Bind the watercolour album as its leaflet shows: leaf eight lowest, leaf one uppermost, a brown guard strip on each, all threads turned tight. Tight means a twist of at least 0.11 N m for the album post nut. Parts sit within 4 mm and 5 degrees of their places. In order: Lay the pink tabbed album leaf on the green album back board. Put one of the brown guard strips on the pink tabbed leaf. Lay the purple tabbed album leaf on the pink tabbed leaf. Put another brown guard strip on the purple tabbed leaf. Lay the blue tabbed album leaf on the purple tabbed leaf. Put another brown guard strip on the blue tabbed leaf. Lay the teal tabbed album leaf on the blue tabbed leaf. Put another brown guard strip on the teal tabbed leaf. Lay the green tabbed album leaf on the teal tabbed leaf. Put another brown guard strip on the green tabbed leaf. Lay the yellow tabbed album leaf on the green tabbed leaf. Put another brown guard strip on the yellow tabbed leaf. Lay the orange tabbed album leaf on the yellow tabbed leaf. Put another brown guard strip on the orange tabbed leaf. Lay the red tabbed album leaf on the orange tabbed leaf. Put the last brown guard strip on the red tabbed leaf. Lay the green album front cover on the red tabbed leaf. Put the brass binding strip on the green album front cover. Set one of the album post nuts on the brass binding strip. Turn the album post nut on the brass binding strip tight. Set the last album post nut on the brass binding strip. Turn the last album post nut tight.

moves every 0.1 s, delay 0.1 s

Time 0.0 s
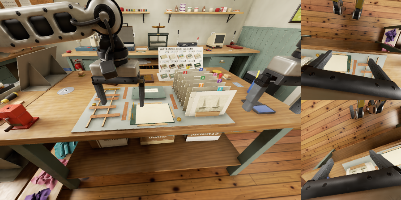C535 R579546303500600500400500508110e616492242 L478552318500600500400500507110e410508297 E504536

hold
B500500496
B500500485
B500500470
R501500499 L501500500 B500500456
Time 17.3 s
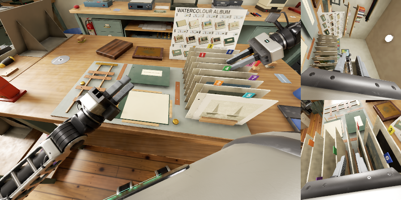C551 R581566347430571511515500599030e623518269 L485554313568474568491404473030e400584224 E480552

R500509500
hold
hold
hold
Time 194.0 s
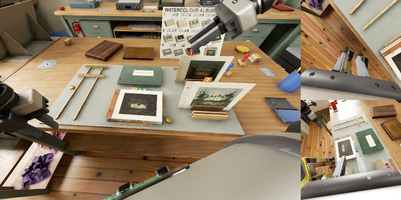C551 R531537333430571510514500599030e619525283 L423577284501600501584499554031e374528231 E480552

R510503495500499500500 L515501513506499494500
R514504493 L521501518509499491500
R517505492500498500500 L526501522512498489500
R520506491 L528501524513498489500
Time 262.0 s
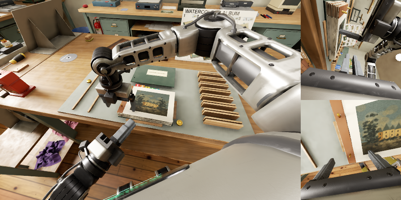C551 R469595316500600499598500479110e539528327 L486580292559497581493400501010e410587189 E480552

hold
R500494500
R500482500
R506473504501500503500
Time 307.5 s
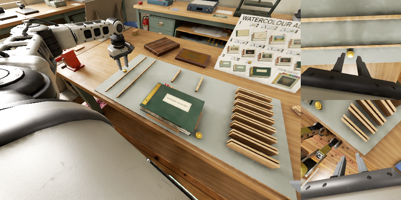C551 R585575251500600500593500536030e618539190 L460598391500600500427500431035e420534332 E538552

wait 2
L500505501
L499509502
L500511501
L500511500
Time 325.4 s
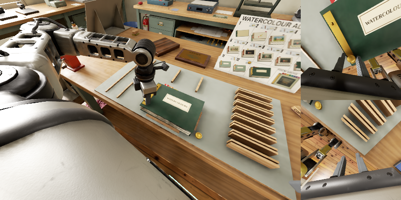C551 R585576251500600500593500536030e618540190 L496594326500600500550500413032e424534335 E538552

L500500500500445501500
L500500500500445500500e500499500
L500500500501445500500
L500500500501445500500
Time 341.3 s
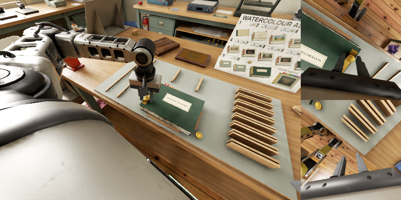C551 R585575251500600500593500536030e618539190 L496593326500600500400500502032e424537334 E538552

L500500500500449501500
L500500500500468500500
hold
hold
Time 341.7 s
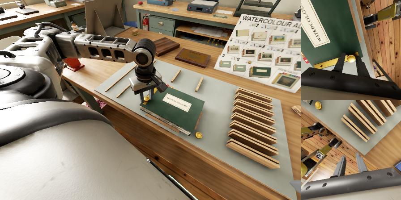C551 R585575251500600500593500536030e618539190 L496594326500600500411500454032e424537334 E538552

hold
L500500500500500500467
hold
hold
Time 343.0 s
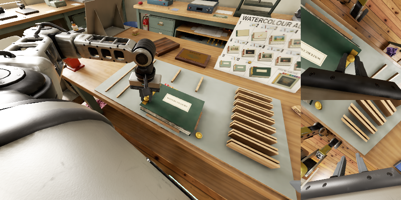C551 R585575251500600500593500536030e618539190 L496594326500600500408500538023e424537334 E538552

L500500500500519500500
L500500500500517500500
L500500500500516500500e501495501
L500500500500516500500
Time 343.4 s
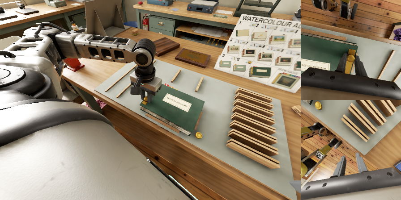C551 R585575251500600500593500536030e618539190 L496594326500600500421500562023e424536334 E538552

L500500500500523500500
L500500500500536500500
L500500500500545500500
L500500500500548500500
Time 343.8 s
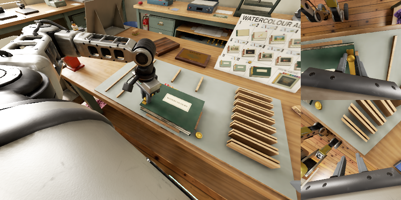C551 R585575251500600500593500536030e618539190 L496594326500600500461500592023e424535335 E538552

L500500500500541500500
L500500500500528500500
L500500500500520500500
L500500500500517500500
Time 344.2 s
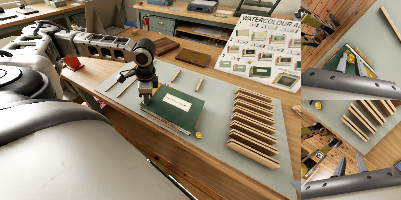C551 R585575251500600500593500536030e618539190 L496594326500600500505500600023e424535335 E538552

L500500500499516500500
L500500500499516500500
L500500500500523500500
L500500500500536500500
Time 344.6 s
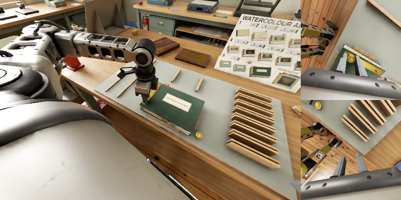C551 R585575251500600500593500536030e618539190 L496594326500600500537500593023e424535334 E538552

L500500500499545500500e501495501
L500500500500548500500
L500500500500539500500
L500500500500523500500
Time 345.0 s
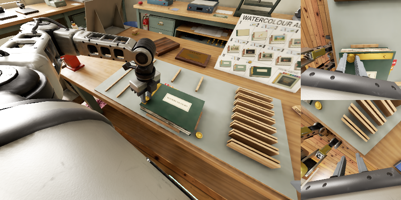C551 R585575251500600500593500536030e618539190 L496593326500600500586500551023e424534335 E538552

L500500500500492500500
hold
L500500500500495500500
hold
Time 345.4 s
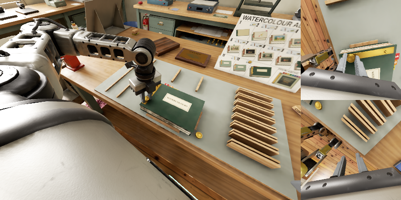C551 R585575251500600500593500536030e618539190 L496593326500600500582500557023e424534335 E538552

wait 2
L500500500500501500500
L500500500500508500500
L500500500500515500500
L500500500500518500500
L500500500500517500500
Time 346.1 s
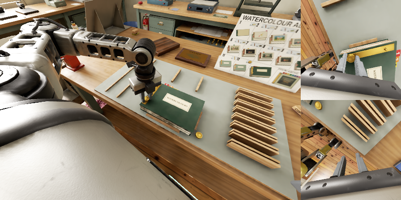C551 R585575251500600500593500536030e618539190 L496593326500600500590500544023e424534335 E538552

L500500500500510500500
hold
hold
hold
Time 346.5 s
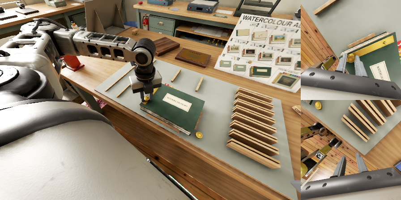C551 R585575251500600500593500536030e618539190 L496593326500600500595500532023e424534335 E538552

L500500500500502500500
L500500500500508500500
L500500500500515500500
L500500500500520500500
L500500500500522500500
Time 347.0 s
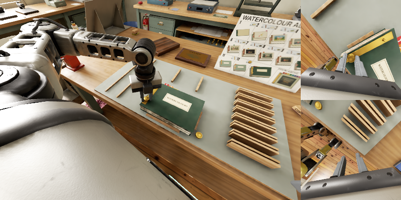C551 R585575251500600500593500536030e618539190 L496593326500600500599500516023e424534335 E538552

L500500500500523500500
L500500500500523500500
L500500500500523500500
L500500500500524500500e501495501
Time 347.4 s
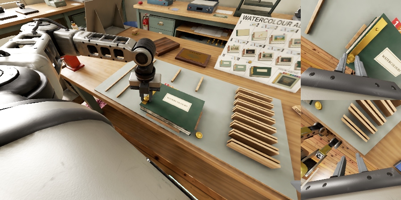C551 R585575251500600500593500536030e618539190 L496593326500600500597500477023e424534335 E538552

L500500500500524500500
L500500500500523500500
L500500500500517500500
L500500500500496500500
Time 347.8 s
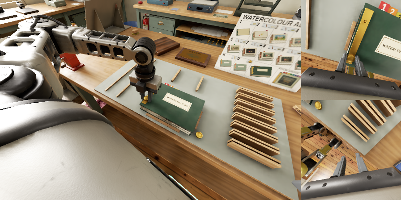C551 R585574251500600500593500535030e618539190 L496593326500600500586500449024e424532335 E538552

hold
hold
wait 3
L500500500500501500500
L500500500500507500500
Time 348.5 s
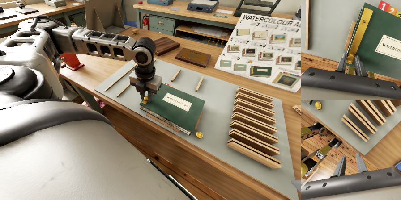C551 R585574251500600500593500536030e618539190 L496593326500600500589500455023e424533335 E538552

L500500500500515500500
L500500500500518500500
L500500500500517500500
L500500500500511500500
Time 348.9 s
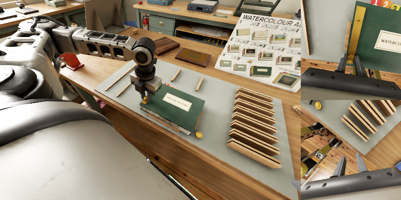C551 R585574251500600500593500536030e618539190 L496593326500600500577500436023e424533335 E538552

hold
L500500500500501500500
hold
L500500500500500500512
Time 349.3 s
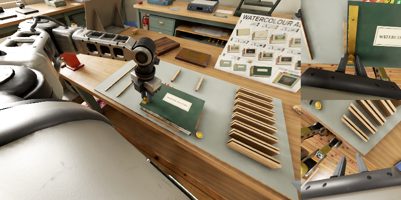C551 R585574251500600500593500536030e618539190 L496593326500600500574500433023e424533335 E538552

hold
hold
hold
R499500501 L500498500
R493502506500499500500e502499508 L500488500
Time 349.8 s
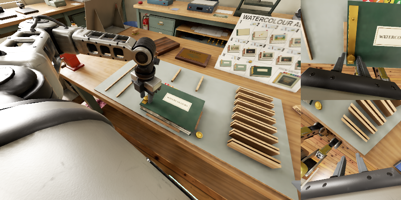C551 R585574251500600500593500536030e618539191 L496593326500600500574500433035e424533335 E538552

R486505511e502498518 L499478502
R480507516500498500500e502500526 L493474511
R476509520500497500500e501498533 L487475520
R475509521500497500500e499500535 L482483529
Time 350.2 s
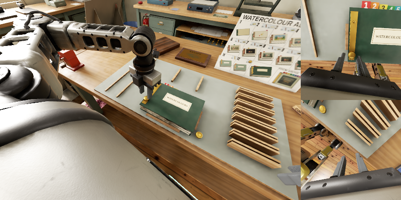C551 R578577257500600500593500538030e618538202 L494583329500600500574500433035e421529333 E538552

R477508520501498500500e496503533 L480492534
R480507517501498500500e496500528 L481497532
R483506514500498500500e496495525 L484498526
R486505511e496496520 L488498520
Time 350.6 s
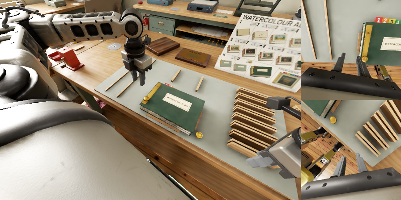C551 R567580266500600500591500541030e617538215 L485579344500600500574500433035e414528329 E538552

R489504508500499500500 L491498515
R494502505 L495499509
hold
L500500500
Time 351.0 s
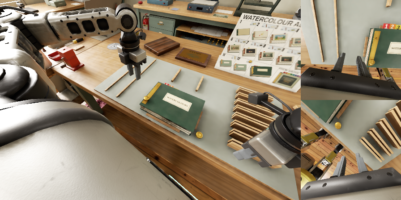C551 R564581268500600500591500542030e616538220 L482579348500600500574500433035e413528328 E538552

hold
B500500501
B500500510
B500500525
L499500500 B500500542
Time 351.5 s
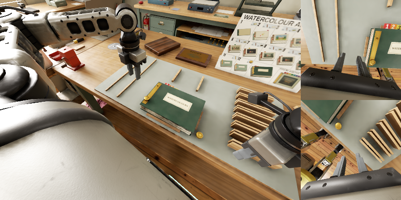C551 R564581268500600500591500542030e616538221 L482579348500600500574500433035e411528327 E538552

B500500555
L499500500 B500500561
B500500562
B500500557
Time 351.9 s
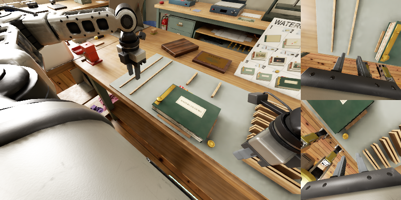C551 R564581268500600500591500542030e616538222 L482579348500600500574500433035e410528326 E538552

B500500546
B500500531
B500500513
L501500500
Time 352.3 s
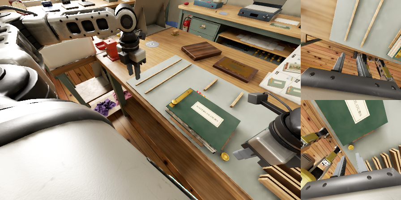C551 R564581268500600499591500542030e616538219 L482579348500600500574500433035e413528328 E538552

hold
hold
L500500500
hold
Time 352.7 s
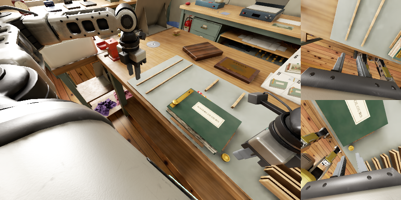C551 R564581268500600500591500542030e616538219 L482579348500600500574500433035e413528328 E538552

hold
R500511500500500500505
R500522500
R500527500
R500526500
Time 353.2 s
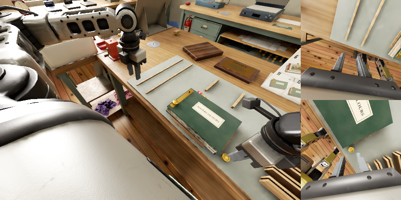C551 R564591268500600499591500542035e615542218 L482579348500600500574500433035e413528328 E538552

R500522500
R500516500
R500508501
hold
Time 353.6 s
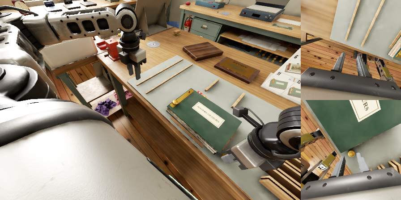C551 R564596268500600499591500542035e615545217 L482579348500600500574500433035e413528328 E538552

R500500500
hold
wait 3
R500505500501500501500
R501509500
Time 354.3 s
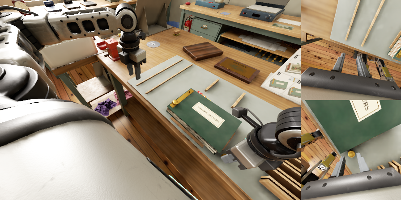C551 R564598268500600500591500542035e615546217 L482579348500600500574500433035e413528328 E538552

R501511500
R501511500
R500510500
R500508500
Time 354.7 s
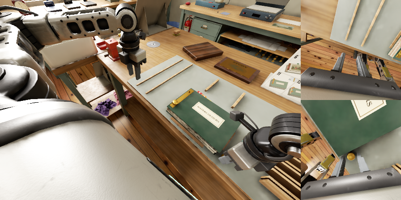C551 R565602268500600500591500542035e615548216 L482579348500600500574500433035e413528328 E538552

R500505500
hold
hold
hold
R500500500500500500465
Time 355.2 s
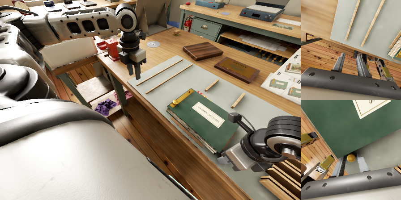C551 R565603268500600500591500542035e614549215 L482579348500600500574500433035e413528328 E538552

hold
hold
hold
R500495500
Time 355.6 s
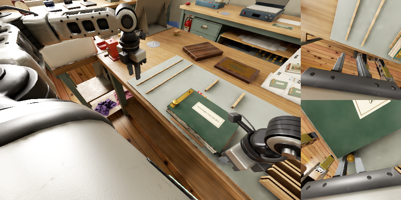C551 R565603268500600500591500542022e614549215 L482579348500600500574500433035e413528328 E538552

R500487500
R500478503500498500500
R498470509500496500500
R495469520500493500500
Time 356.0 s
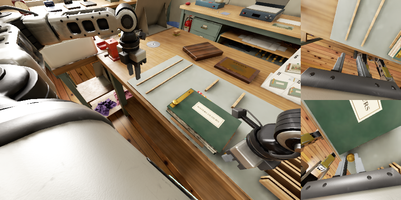C551 R564594270500600501589500545022e615545218 L482579348500600500574500433035e413528328 E538552

R492474533499489500500
R490479542500486500500
R490481545501485500500
R490484545501485500500
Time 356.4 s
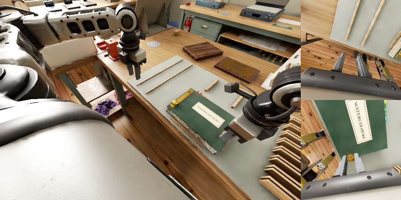C551 R560583289499600500577501564022e610539235 L482579348500600500574500433035e413528328 E538552

R490488546500485500500
R489493547500484500500
R489497548501484500500
R489500548502484499500
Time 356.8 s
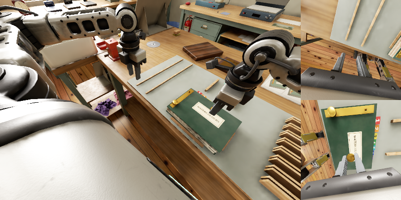C551 R555580310499600499559501581022e599536250 L482579348500600500574500433035e413528328 E538552

R490503547501484499500
R490505544501485500500
R491505540501487500500
R494508533501489500500
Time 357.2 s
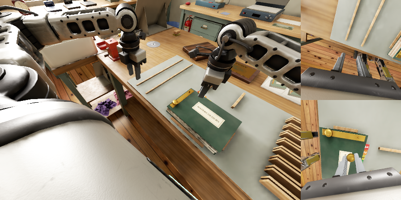C551 R551582329499600499540501591022e584533263 L482579348500600500574500433035e413528328 E538552

R496513525501492500500
R497516515501495500500
R499515507
R500511502
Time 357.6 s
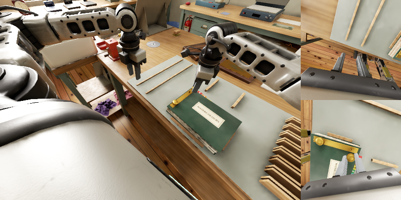C551 R550588334499600500534500594022e576535267 L482579348500600500574500433035e413528328 E538552

hold
hold
hold
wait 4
R499501501
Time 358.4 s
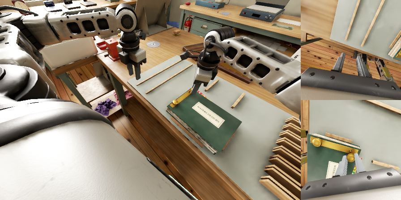C551 R550589334499600500535500594022e576535267 L482579348500600500574500433035e413528328 E538552

R497501501
R495501502
R495501502
R495502502
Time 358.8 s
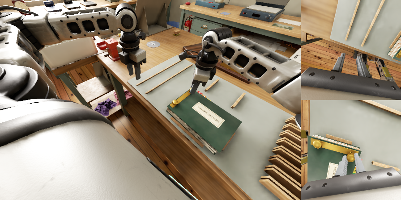C551 R548589335499600500535500594022e574535268 L482579348500600500574500433035e413528328 E538552

R495502502
R496502502
R499504501500500499500
R500505500
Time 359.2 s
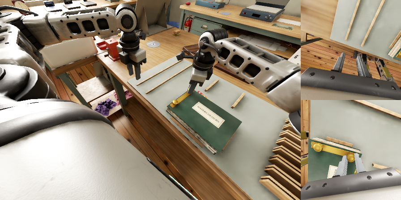C551 R547591336499600500535500594022e573536268 L482579348500600500574500433035e413528328 E538552

R500505500
R500504500
hold
R500502500
hold
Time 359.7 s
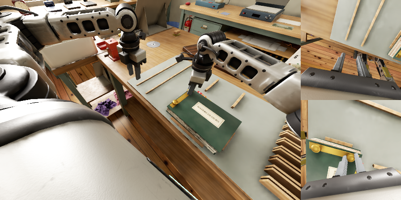C551 R547592336500600500535500594022e572536268 L482579348500600500574500433035e413528328 E538552

hold
R500500500
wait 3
R500500500500500500507
hold
R500501500500503500500
R500502500500510500500
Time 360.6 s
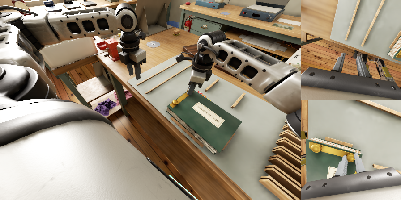C551 R547592336500600500535500594023e572536268 L482579348500600500574500433035e413528328 E538552

R500502500500521500500
R500502500500536500500
R500502500500547501500
R500502500500552501500
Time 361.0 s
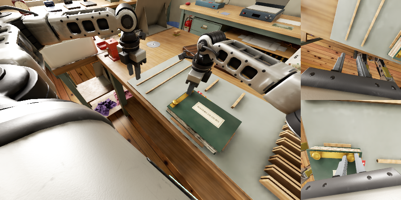C551 R547592336500600500576500565023e573537268 L482579348500600500574500433035e413528328 E538552

R500502500500553500500
R500502500499553500500
R500502501499552501500
R500502501500552501500
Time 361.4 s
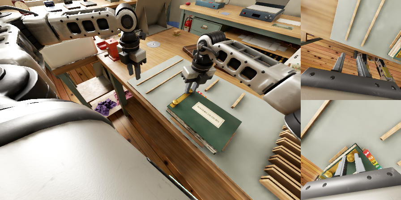C551 R546592336500600500600500491023e572537268 L482579348500600500574500433035e413528328 E538552

R500502501500553500500
R501502500500553500500
R501502500500552501500
R501502500500552501500e500507499
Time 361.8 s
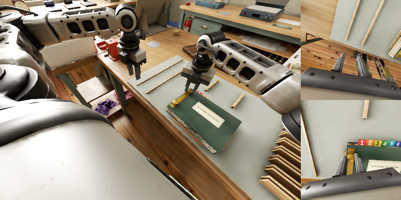C551 R546592336500600500571500430023e572538268 L482579348500600500574500433035e413528328 E538552

R501502500500553500500
R501502500500553500500
R501502500500553500500
R501502500499553500500
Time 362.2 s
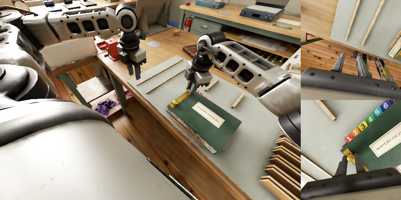C551 R546592336500600501500501400023e572540268 L482579348500600500574500433035e413528328 E538552

R501502500499552501500
R501502500500552501500
R501502500500545500500
R501502500500525500500
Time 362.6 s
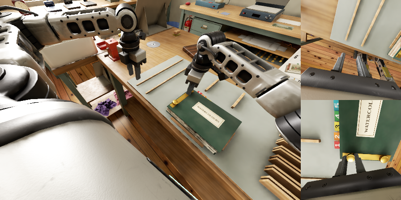C551 R546592336500600501430500428023e571542268 L482579348500600500574500433035e413528328 E538552

hold
hold
R500500500
hold
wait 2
